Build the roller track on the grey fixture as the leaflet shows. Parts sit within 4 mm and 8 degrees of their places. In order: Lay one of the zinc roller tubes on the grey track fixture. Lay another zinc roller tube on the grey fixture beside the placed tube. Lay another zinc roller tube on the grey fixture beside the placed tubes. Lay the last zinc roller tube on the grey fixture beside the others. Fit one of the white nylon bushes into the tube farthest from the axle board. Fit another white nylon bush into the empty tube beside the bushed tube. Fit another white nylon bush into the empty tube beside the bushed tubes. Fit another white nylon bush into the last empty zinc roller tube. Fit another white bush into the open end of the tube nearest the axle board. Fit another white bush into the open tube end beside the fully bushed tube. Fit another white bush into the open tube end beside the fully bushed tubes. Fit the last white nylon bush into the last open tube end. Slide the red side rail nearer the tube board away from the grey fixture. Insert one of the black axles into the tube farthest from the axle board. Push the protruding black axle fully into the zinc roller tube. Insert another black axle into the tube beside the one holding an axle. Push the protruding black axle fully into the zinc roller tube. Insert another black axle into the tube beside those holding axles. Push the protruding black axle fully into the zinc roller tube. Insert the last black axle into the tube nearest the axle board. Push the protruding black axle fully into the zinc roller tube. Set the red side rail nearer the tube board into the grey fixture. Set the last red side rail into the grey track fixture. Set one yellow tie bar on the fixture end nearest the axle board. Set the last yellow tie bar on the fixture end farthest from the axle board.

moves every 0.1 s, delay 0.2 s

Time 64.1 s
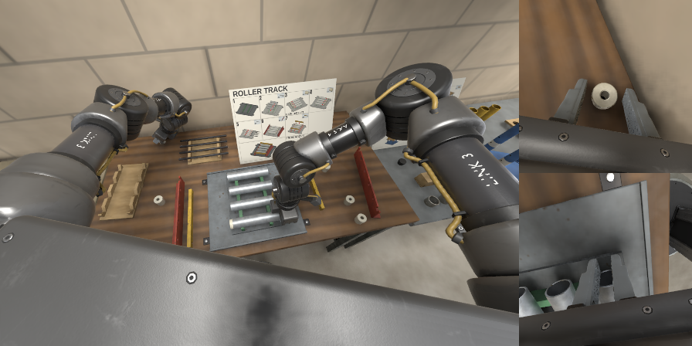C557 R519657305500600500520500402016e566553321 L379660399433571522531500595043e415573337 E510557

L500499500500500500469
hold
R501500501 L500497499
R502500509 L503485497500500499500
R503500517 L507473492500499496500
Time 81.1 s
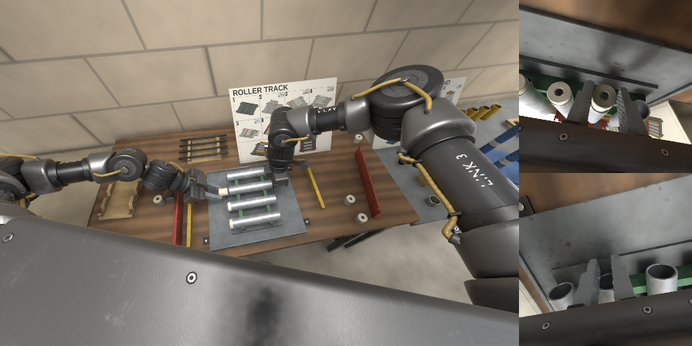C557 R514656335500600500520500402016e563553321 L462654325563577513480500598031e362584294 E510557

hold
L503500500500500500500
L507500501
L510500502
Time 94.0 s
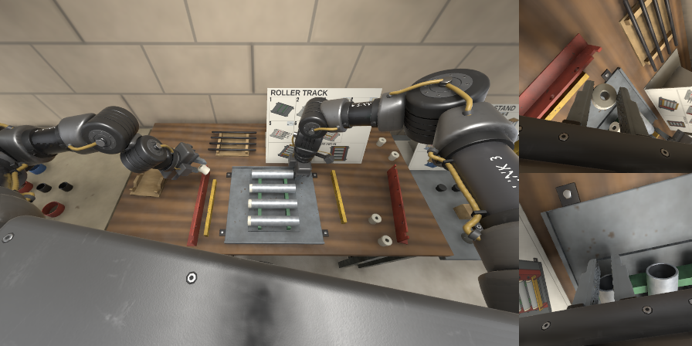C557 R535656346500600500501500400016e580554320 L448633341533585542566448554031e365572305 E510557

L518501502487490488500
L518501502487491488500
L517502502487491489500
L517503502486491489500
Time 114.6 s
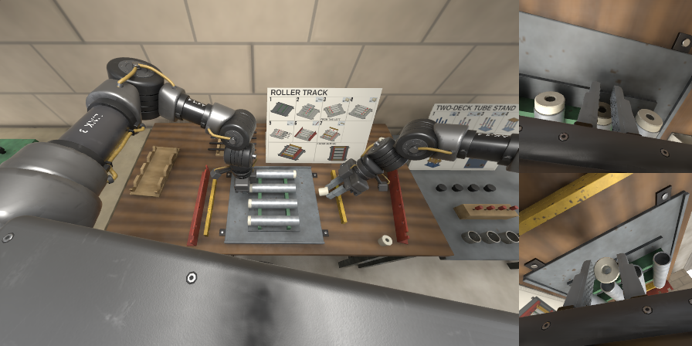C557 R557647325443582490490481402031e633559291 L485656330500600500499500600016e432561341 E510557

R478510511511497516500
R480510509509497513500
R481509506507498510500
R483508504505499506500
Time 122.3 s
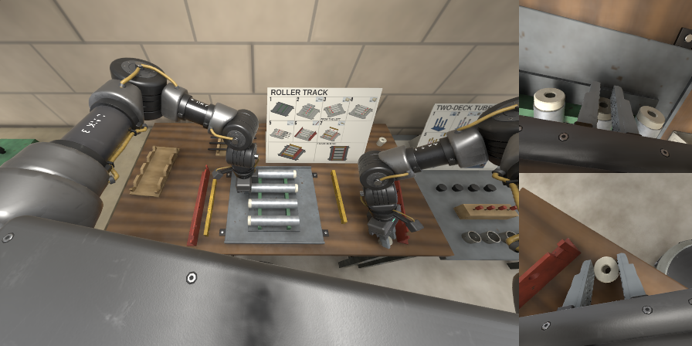C557 R606658285544579457430500429031e613556308 L486656330500600500499500600016e433561341 E510557

R486476506502497511500 L495499475
R480484509502496515500e515477490 L498499471e510498500
R478491511502496518500e515482489 L500499471e516493501
R477495512503495518500 L502500477e515494501
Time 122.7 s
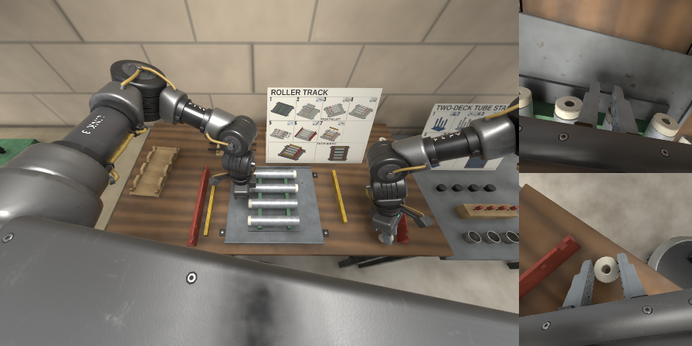C557 R601649287534585460434492426031e618547305 L485656321500600501499499600016e434562341 E510557

R477497512503495518500 L501500486e509498500
R476497512504494518500 L500500495
R476498512504494518500e522504483
R476498511505495518500e523511480
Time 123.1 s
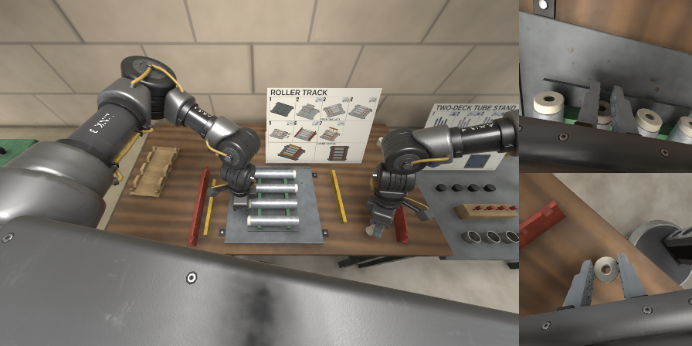C557 R591648292514593466443479420031e624543300 L485656315500600501499499600016e438560341 E510557

R477499511505495518500
R478499511506494517500
R477499512506494517500
R476499512506494517500
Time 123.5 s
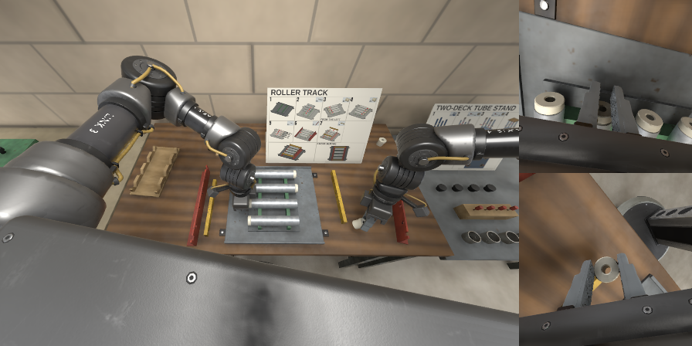C557 R581647297493596472457472414031e632546293 L485656314500600500499500600016e438560342 E510557

R476499512507495517500
R477500511507495517500
R477500511508495517500
R477500512508494517500
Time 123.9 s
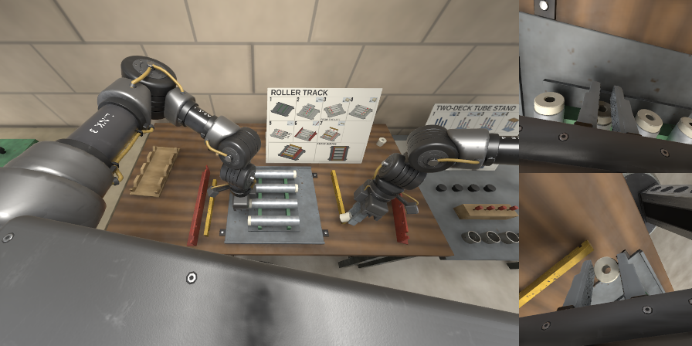C557 R572647301472594479471471409031e637550288 L485656314500600500499500600016e438560341 E510557

R477500512508495516500
R477501512509495516500
R477502512509495516500e504514493
R477502512510496516500
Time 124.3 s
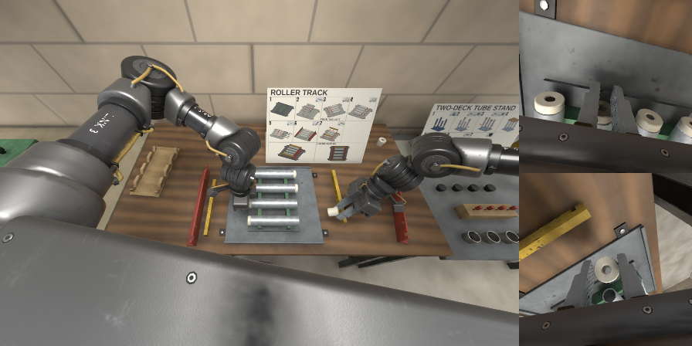C557 R562647306452587486485476404031e640556284 L485656314500600500499500600016e438560341 E510557

R477504511510496516500
R478506511510496516500
R479508511510496515500
R479509511510497514500
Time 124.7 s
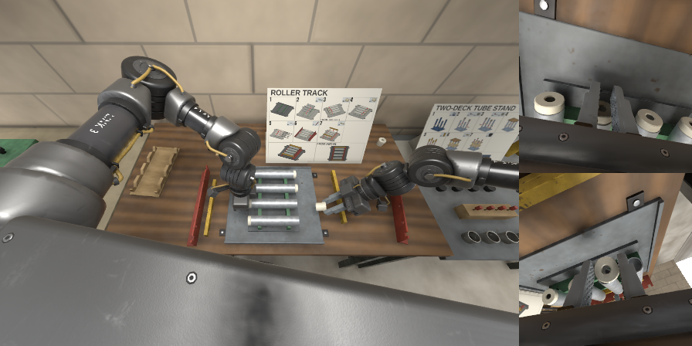C557 R552649311434575493496487401031e640564282 L485656315500600500499500600016e438560342 E510557

R480509509509498511500
R483508505506499508500
R484507503503499505500
R486507501
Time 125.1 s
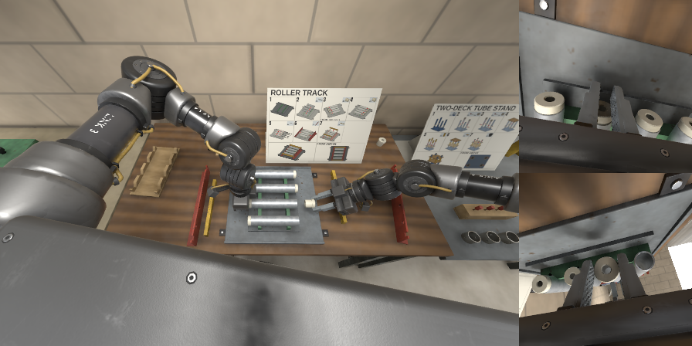C557 R544653314423563499500499400031e639573281 L485656314500600500499500600016e438560341 E510557

R492504500
R497501500
hold
hold
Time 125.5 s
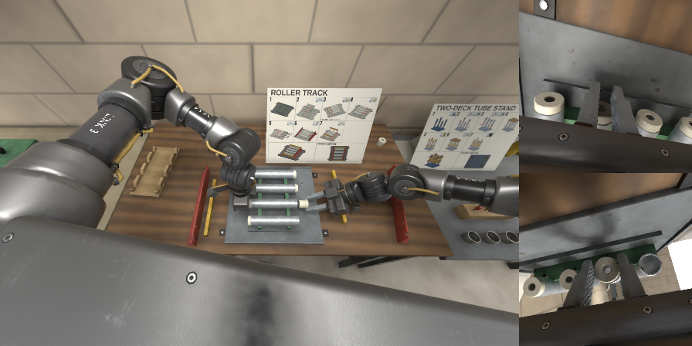C557 R541654315421562499501500400031e637575282 L485656314500600500499500600016e438560341 E510557

R499500500 L501500500
R497500500 L502500500
R496500500 L503500500
R494499499 L503500500
R493499499501500501500
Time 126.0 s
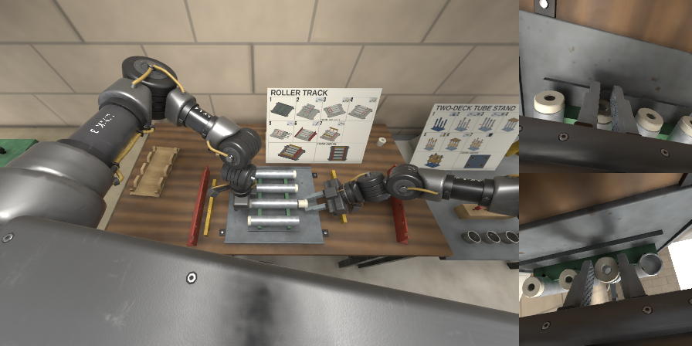C557 R540654315421562499501500400031e636576283 L486656314500600500499500600016e439560341 E510557

R492500500e497500504
R491500500
R490500500
R489500500
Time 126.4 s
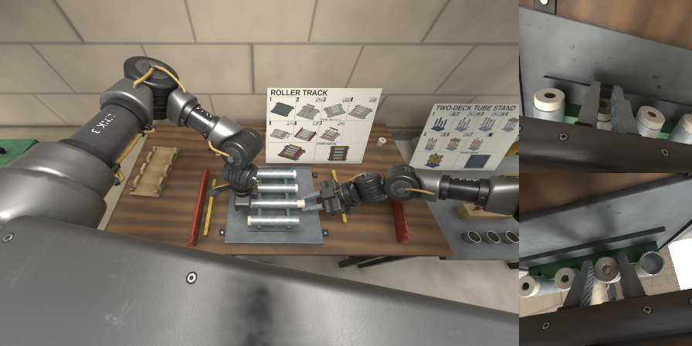C557 R537654315421561500501501400031e635576285 L486656315500600500499500600016e439560342 E510557

R490500500
R494500500
R497500500
hold
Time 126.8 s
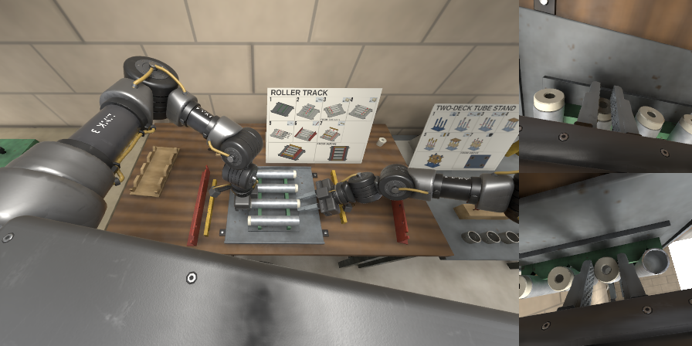C557 R533654315421561500501501400031e633577286 L486656315500600500499500600016e439560341 E510557

hold
R499500499500500500513
hold
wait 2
R505497500
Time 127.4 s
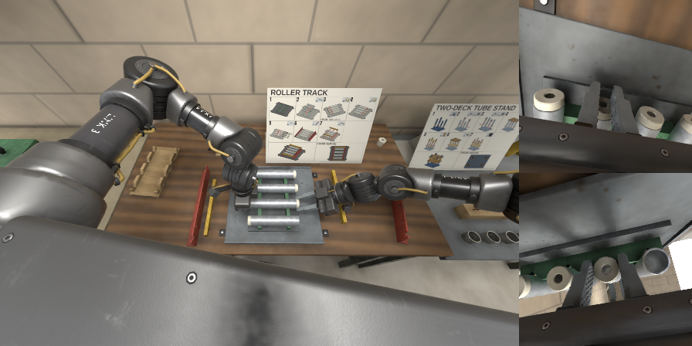C557 R533654315421561500501501400044e633577286 L486656315500600500499500600016e439560341 E510557

R513492500
R520484504502500498504
R523475511506499495500
R525467518510497493500
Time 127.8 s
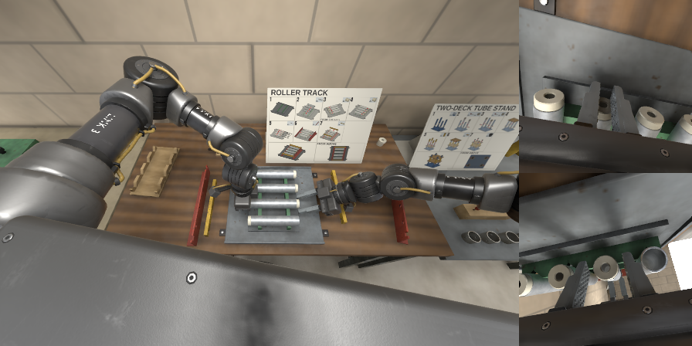C557 R536652315421561500501501400048e636574284 L486656314500600500499500600016e439560341 E510557

R527461522512495491500e511460497
R531459525513495490500e510458496
R532460525514494489500e508458496
R534465527514494488500
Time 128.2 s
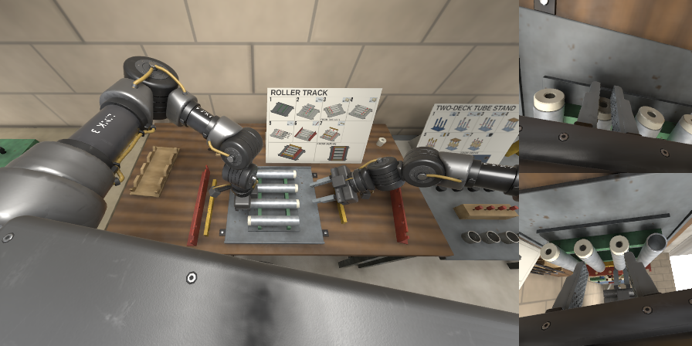C557 R547638323428569506506515401048e641559282 L486656315500600500499500600016e439560341 E510557

R534470528514494488500
R534477528514494488500
R536483528514493487500
R536489528513493486500
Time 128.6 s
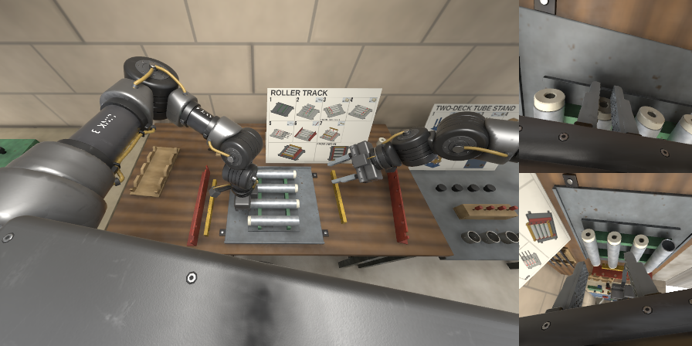C557 R561624334439577516518533407048e643546280 L486656315500600500499500600016e439560342 E510557

R535493528513493486500
R535496528513493486500
R535499527512493486500e496488503
R535500528512493486500
